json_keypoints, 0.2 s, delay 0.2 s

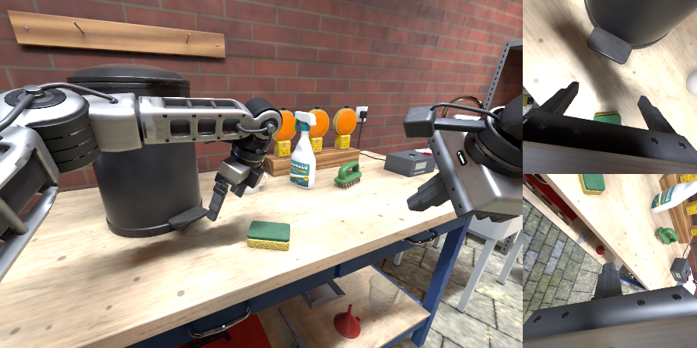R 481 -84 174, 55 26 -79, 78 17 60, 0. L 515 262 95, 4 41 -91, 100 -4 2, 104. Camera 127 33 325, 88 33 -34, 35 -94 0
{"right": {"points": [414.1, -115.9, 269.3, 472.8, -86.2, 168.4, 488.4, -82.8, 180.5]}, "left": {"points": [510.7, 212.4, 204.0, 577.4, 259.3, 96.3, 453.1, 264.9, 93.5]}}

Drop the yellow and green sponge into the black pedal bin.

{"right": {"points": [414.2, -116.0, 269.3, 472.9, -86.3, 168.5, 488.5, -82.9, 180.5]}, "left": {"points": [536.0, 151.7, 202.9, 593.0, 191.1, 86.8, 470.6, 168.7, 85.8]}}
